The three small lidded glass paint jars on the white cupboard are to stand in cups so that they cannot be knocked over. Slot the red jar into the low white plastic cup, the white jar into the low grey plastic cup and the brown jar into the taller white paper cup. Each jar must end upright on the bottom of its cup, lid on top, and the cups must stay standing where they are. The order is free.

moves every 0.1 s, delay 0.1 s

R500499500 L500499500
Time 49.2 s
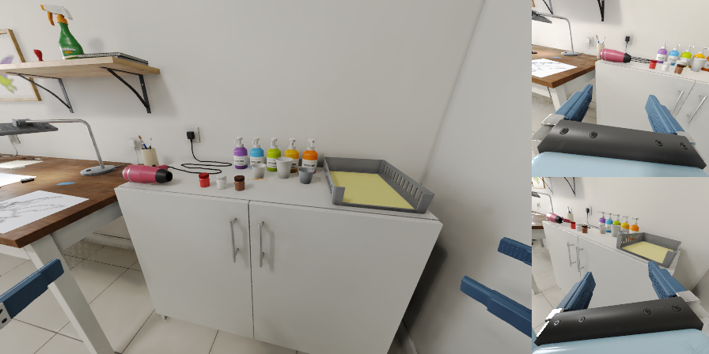C521 R587555305461507592586466539094e566560185 L406558305491507599599507508094e490546249

R500497500 L500497500
R499491500e500492500 L500492500e500492500
R499484500e500484500 L499484500e499484500
R500477500e500479500 L499478500e500479500
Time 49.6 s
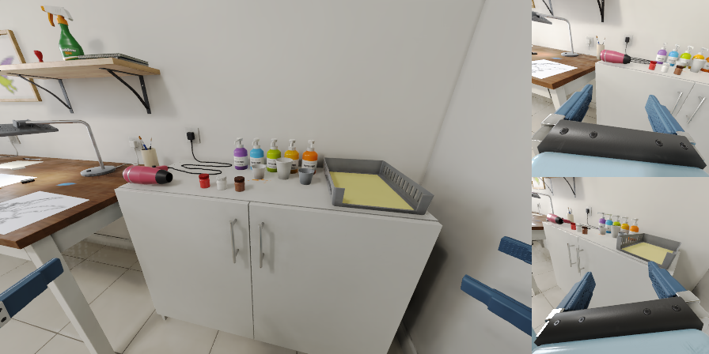C521 R587555304461507592586466539094e566559185 L406558305491507599599507508094e490546249

R500472500e499478501 L499473500e500479500
R499474500e499478501 L500474500e501479500
R500476500e500479500 L500476500e500479500
R500478500e501479500 L500478500e500479500
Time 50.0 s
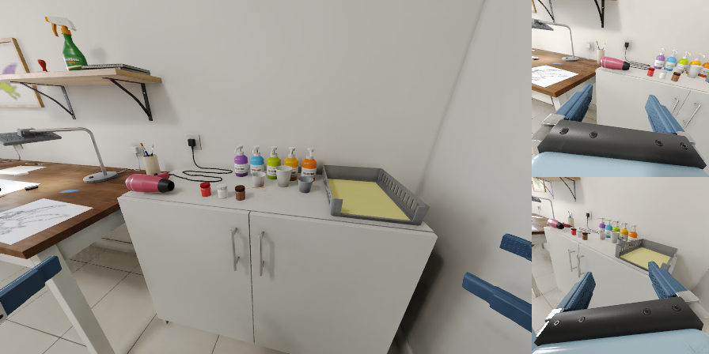C521 R587553304461507592586466539094e565560185 L406556305491507599599507508094e491547249

R500479500e500479500 L499480500e500479500
R499479500e500479500 L499479501e500479500
R499478500e500479500 L500478501e500479500
R500478500e500479500 L500479500e500479500
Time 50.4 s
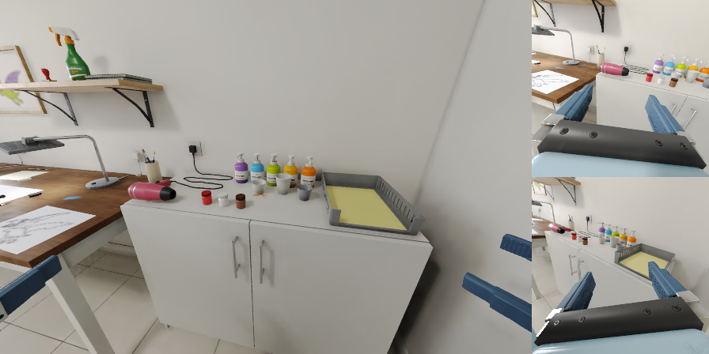C521 R587553304461507592586466539094e566560185 L406556305491507599599507508094e490547249

R500479500e501480500 L500480500e500479500
R500483500e501480499 L499483500e499479500
R499489500e501484499 L499489500e499483500
hold
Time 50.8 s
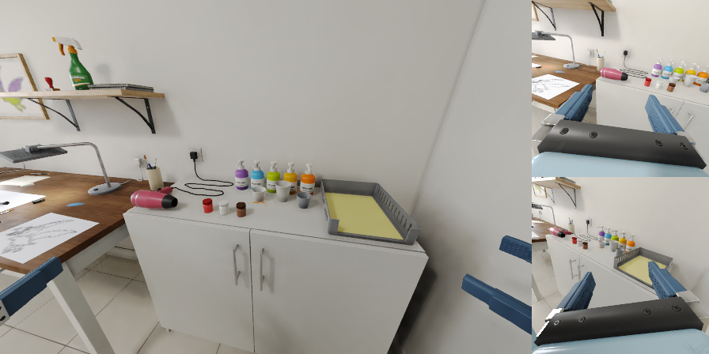C521 R587555304461507592586466539094e566560185 L406558305491507599599507508094e490546249

hold
hold
L500498500
hold
L498499505499501500500
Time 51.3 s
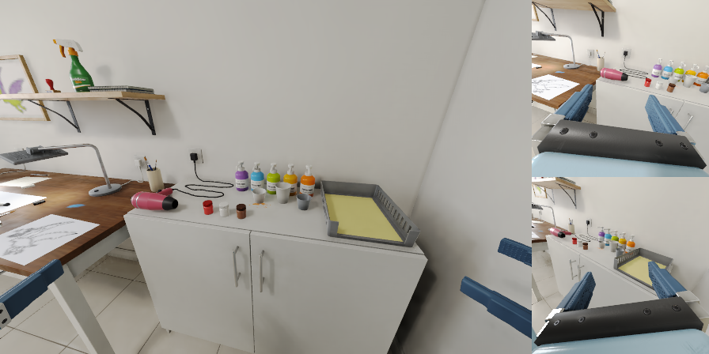C521 R587555304461507592586466539094e566560185 L406558305491507599599507508094e490546249

L494499517497502500500
L491500530494505500500
L488500543491507501500
L488501550489509501500e467489515
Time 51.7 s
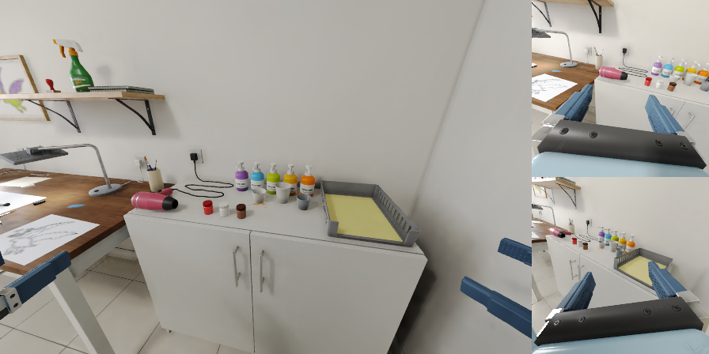C521 R587555304461507592586466539094e566560185 L404558312495512599600507504094e486544250

L490502553487511501500e464490519
L493502553485511501500e462491519
L497502551485512501500e463493518
L501503549485512501496e462496518
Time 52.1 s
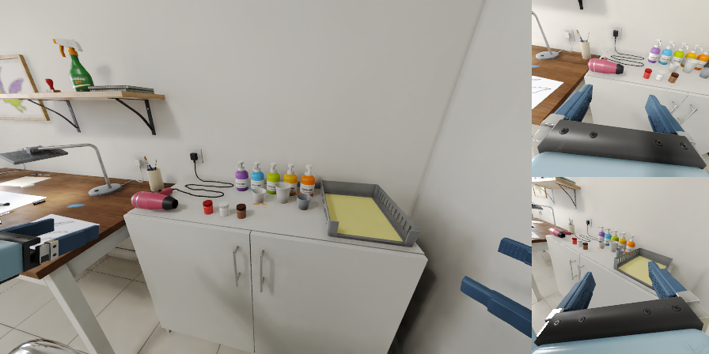C522 R587555304461507592586466539094e566560185 L400559334510531595599508487094e471540257

L503504549485512502500e462498519
L506503548486511502490e461500520
L511504549486512501500e457503521
L516506550487511501490
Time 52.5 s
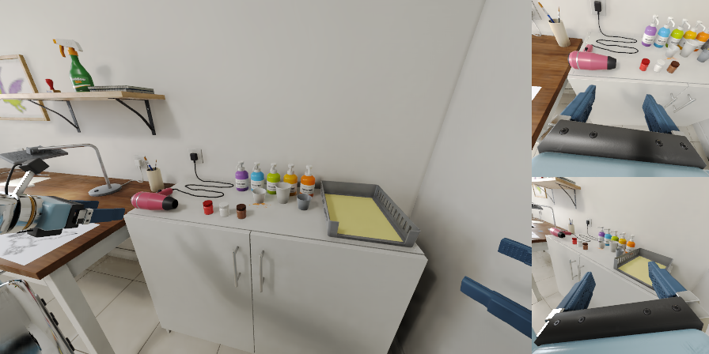C522 R587555304461507592586466539094e566560185 L402562357527553580594504466081e450539267

L520507550489508501500
L524506548493505501490
L528506545
L533506544500500500496
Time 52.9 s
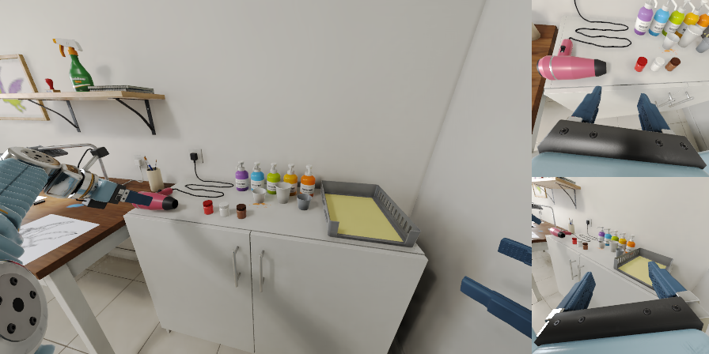C522 R587555304461507592586466539094e566560184 L410565376534564569590500456060e437542272

L537507541
L539507538
L542507535
L544507533
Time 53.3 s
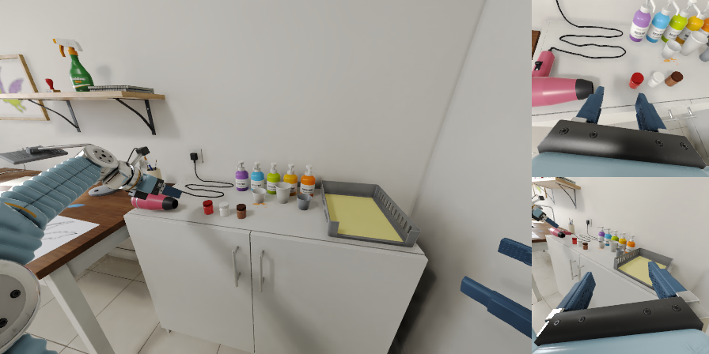C522 R587555304461507592586466539094e566560184 L424569393535564568589499455056e426547278

L544507529
L540506524
L530504517
L519502510
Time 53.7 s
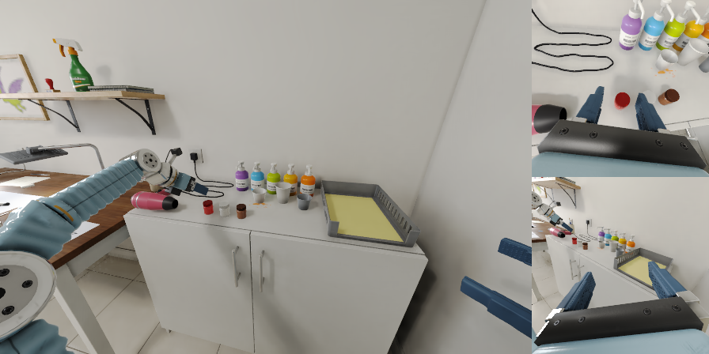C522 R587555304461507592586466539094e566560184 L442572406535564569589500455056e420552287

L509500504
hold
hold
hold
hold
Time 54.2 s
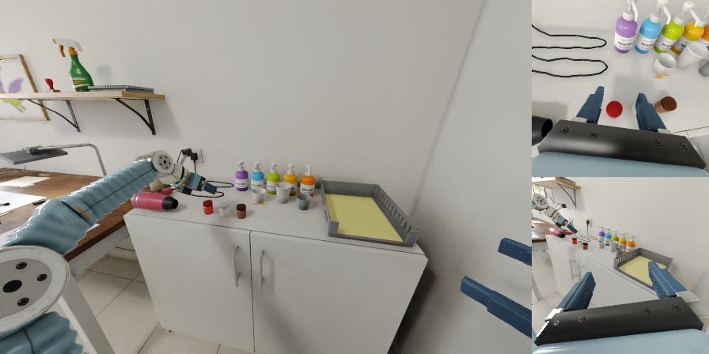C522 R587555304461507592586466539094e566560184 L447573409534564569590500456056e420553291

L500498498
L499497498
hold
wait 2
L499510499e496502498
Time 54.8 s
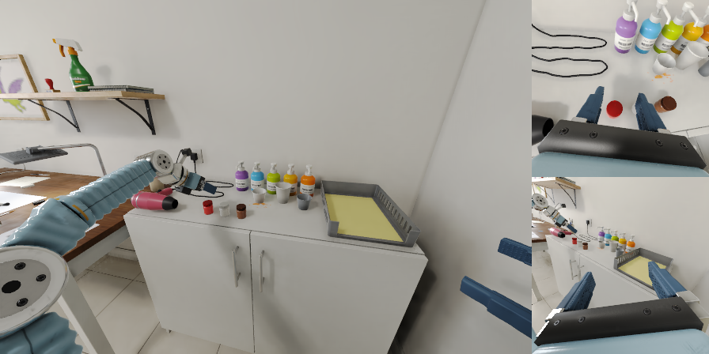C522 R587555304461507592586466539094e566560184 L447573409534564569590500456056e420553290

L498521499e494502497
L497523499
L499519499
L500513499
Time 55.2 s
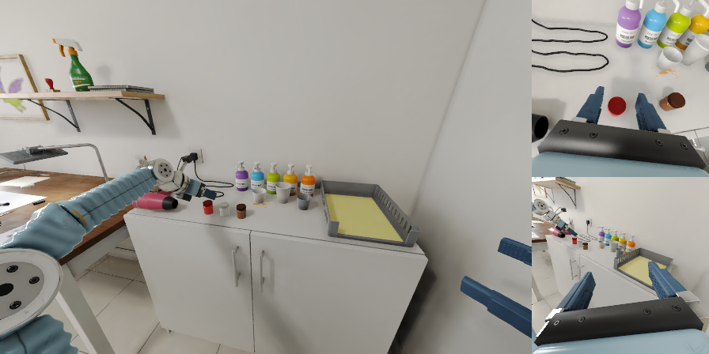C522 R587555304461507592586466539094e566560184 L446580409534564569590500456056e419553289

L500508499
L500503499
hold
hold
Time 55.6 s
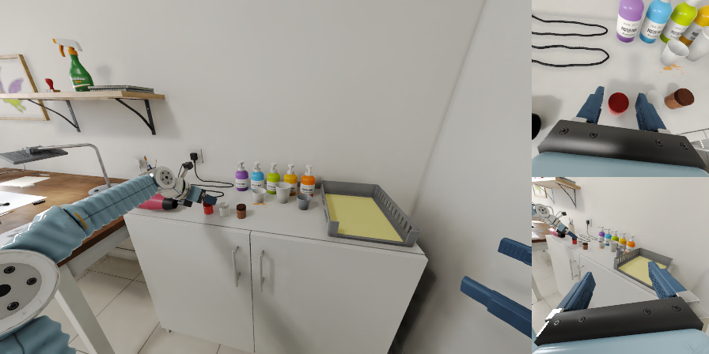C522 R587555304461507592586466539094e566560184 L446585409534564569590500456056e418553289

L500498499499500501476
hold
L500498499500500500500
hold
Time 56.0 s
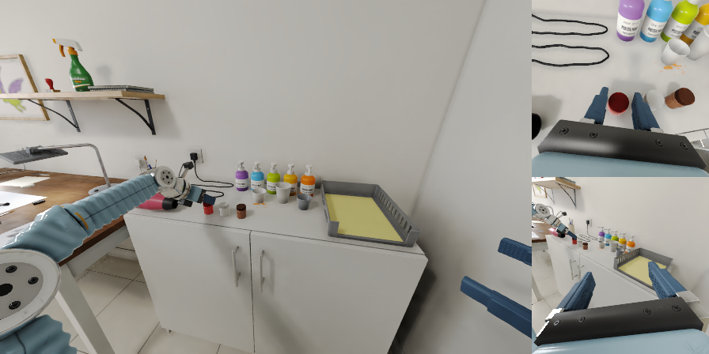C522 R587555304461507592586466539094e566560184 L446585409534565568590500456036e418553289

L500496499
L500486500501501500500
L503473501501502500500
L513463504501504499500
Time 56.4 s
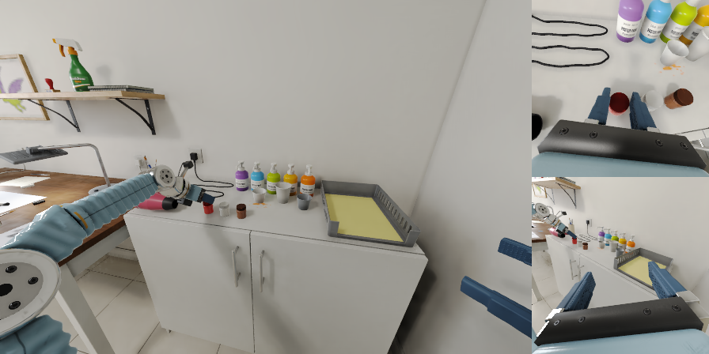C522 R587555304461507592586466539094e566560184 L446583409534564569589500455036e418553289

L525459509501506499500
L538468516502508499500
L547481520503508498500
L552491522503509498500
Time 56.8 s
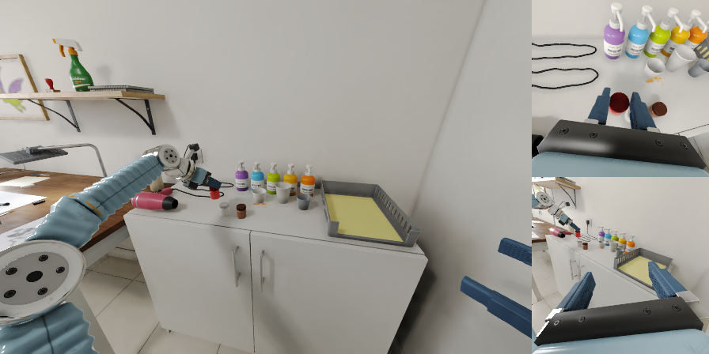C522 R587555304461507592586466539094e566560184 L456569413541563566585500448036e421557299

L552496522503509498500e518518539
L552498522503509498500e523519538
L548498520503507498500e528517534
L540498516502506499500e528515527
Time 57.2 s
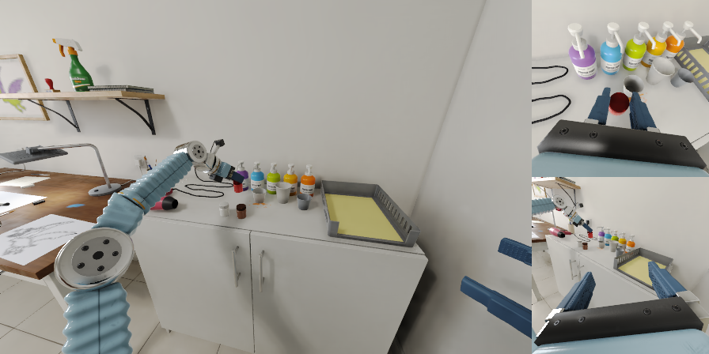C522 R587555304461507592586466539094e566560184 L478567422551560562578499437036e429564315

L529500512502504499500
L515499506
hold
L500498499500500500500
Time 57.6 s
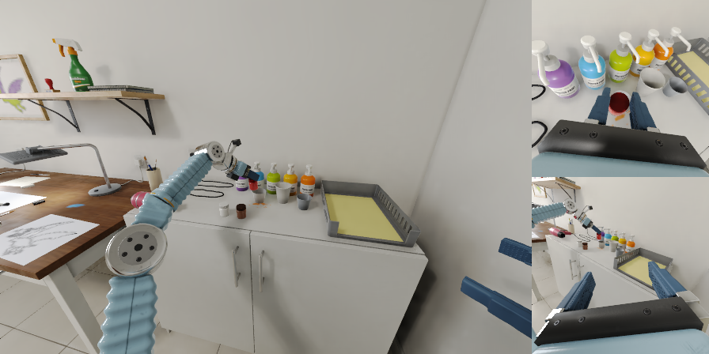C522 R587555304461507592586466539094e566560184 L491568428555557560574500432036e438569324

hold
hold
hold
L504498501
L510499503500501500500
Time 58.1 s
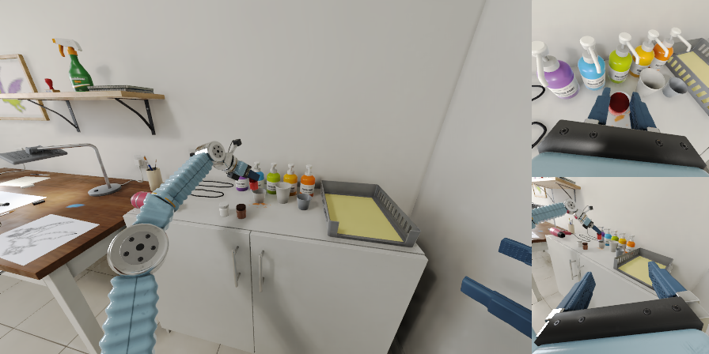C522 R587555304461507592586466539094e566560184 L491568428555558560574500432036e438569324

L512501504
L510503504501501500500
R500498499 L506509503500500501500
L504516502498500502500
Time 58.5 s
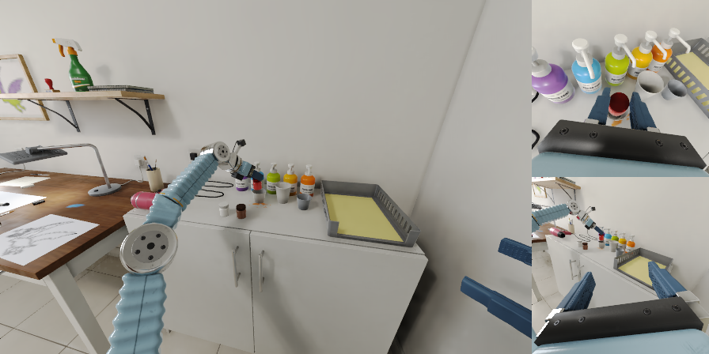C522 R587555304461507592586466539094e566560184 L495569430556558560573500431036e442571326

L503520501497500502500
L502521501497500503500
L501517501497500503500
L500512500
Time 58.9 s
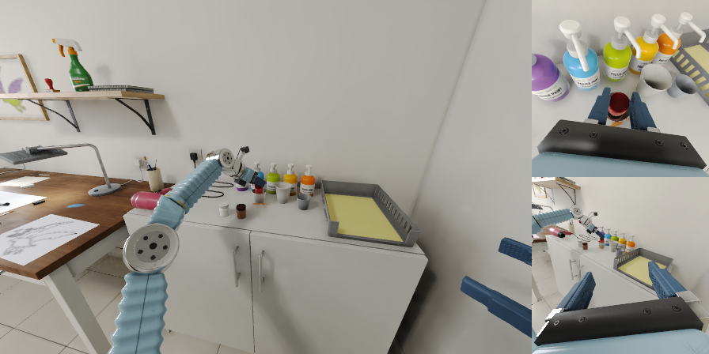C522 R587555304461507592586466539094e566560184 L497578431553562557573500431036e442572328

L500507499499500501500
L500504499499500501510
L500502499
hold
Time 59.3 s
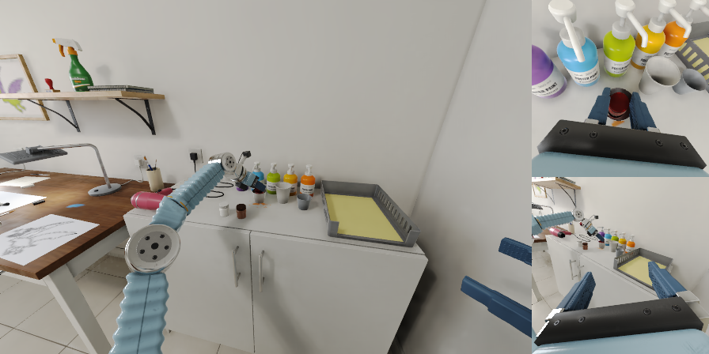C522 R587555304461507592586466539094e566560184 L497582431553564556573500431041e442572328

hold
hold
hold
L499488497500499500510
L497478493501498500500
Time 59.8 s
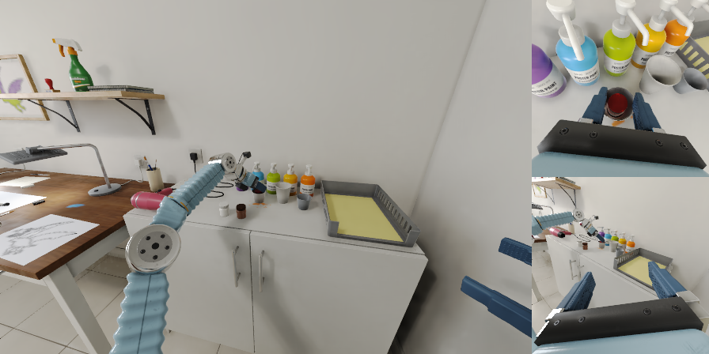C522 R587555304461507592586466539094e566560184 L497582431552565556573500431046e442572328

L490475481501494499500
L482481468501491499500e467471462
L478488459502490499500e465464447
L477496455502490499500e476461438
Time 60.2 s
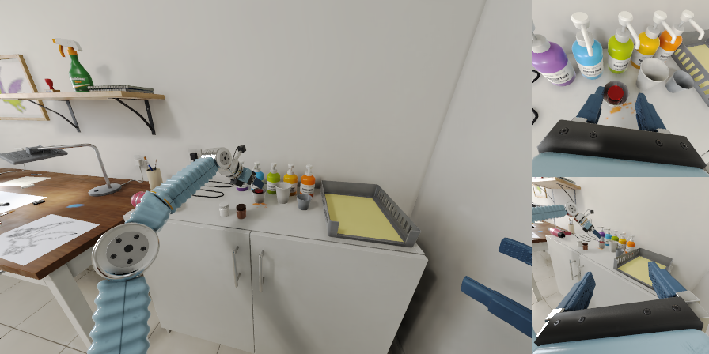C522 R587555304461507592586466539094e566560184 L492574422547563562579500439056e436565319

L478501457501490499500e490465438
L479503462500491499500e499472445
L484502471500494500500
L489501479500497500500
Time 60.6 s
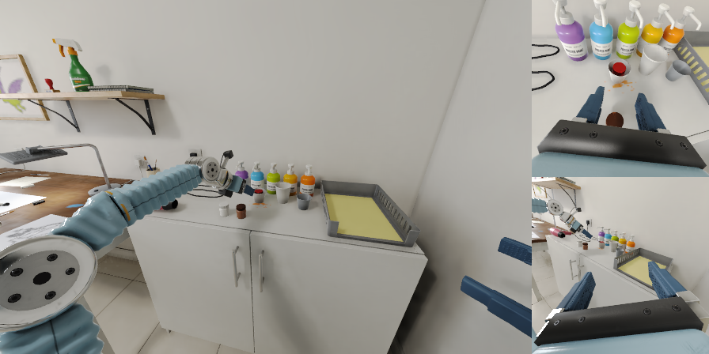C522 R587555304461507592586466539094e566560185 L483574405539561569587500451056e430550294

L494501489
hold
L500499499
hold
hold
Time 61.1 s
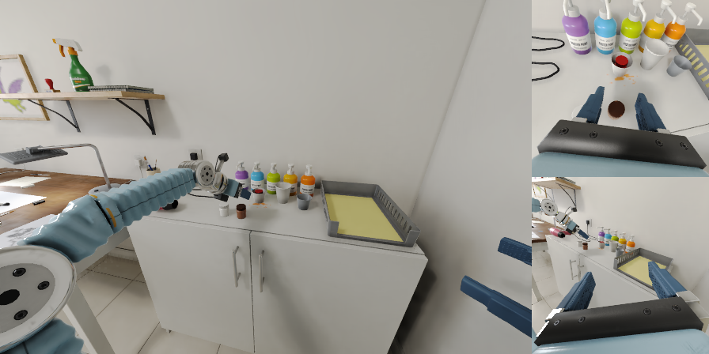C522 R587555304461507592586466539094e566560184 L480575402538561570588500452056e430547286

hold
L500508499
L499518499
L499519499
L500515498
